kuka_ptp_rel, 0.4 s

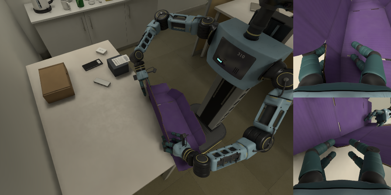R joints 77 67 -96 96 133 -51 -60, 481 -188 862, 9 75 -66, 38 58 72, 32, tips 19 -24 131, 19 24 131, -19 24 131, -19 -24 131. L joints 37 26 -27 70 92 -82 0, 540 105 834, 1 -84 -54, -98 11 -19, 43, tips 19 30 131, 19 -30 131, -19 -30 131, -19 31 131. Torso joints 641. Base. Camera 826 298 1618, -34 -49 -80, -84 54 3

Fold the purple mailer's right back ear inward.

R: PTP_REL {A1 6.81, A2 1.05, A3 -8.53, A4 10.98, A5 -20.77, A6 14.44, A7 31.87}
R: GRIP(32.2)
L: PTP_REL {A1 -0.01, A2 -0.04, A3 -0.01, A4 -0.16, A5 0.00, A6 0.02, A7 -0.15}
L: GRIP(39.9)
